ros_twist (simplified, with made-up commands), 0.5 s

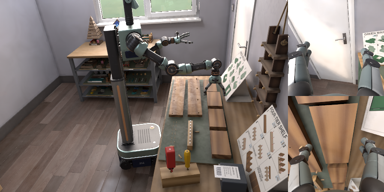R 628 -355 880, -4 -14 -99, 97 -26 0, 125, tips 0 -72 146, 12 71 146, -12 71 147. L 588 269 1132, 100 -3 1, -2 -97 -24, 126, tips 0 75 145, 12 -74 147, -12 -74 147. Base. Camera 89 -1801 1784, 0 86 -51, 99 -6 -10

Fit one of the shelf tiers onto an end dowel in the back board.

right_twist: {linear: {x: 0.002, y: 0.002, z: -0.069}, angular: {x: 0.01, y: -0.01, z: 0.02}}
right_gripper: {position: 0.108}
right_thumb: {thumb_x: 0.000, thumb_y: 0.010, thumb_z: 0.000}
right_index: {index_x: 0.000, index_y: -0.017, index_z: 0.000}
right_middle: {middle_x: 0.000, middle_y: -0.017, middle_z: 0.000}
left_twist: {linear: {x: 0.000, y: 0.000, z: 0.000}, angular: {x: 0.00, y: 0.00, z: 0.00}}
left_gripper: {position: 0.126}
left_thumb: {thumb_x: 0.000, thumb_y: 0.000, thumb_z: 0.000}
left_index: {index_x: 0.000, index_y: 0.000, index_z: 0.000}
left_middle: {middle_x: 0.000, middle_y: 0.000, middle_z: 0.000}
cmd_vel: {linear: {x: 0.000, y: 0.000}, angular: {z: 0.000}}
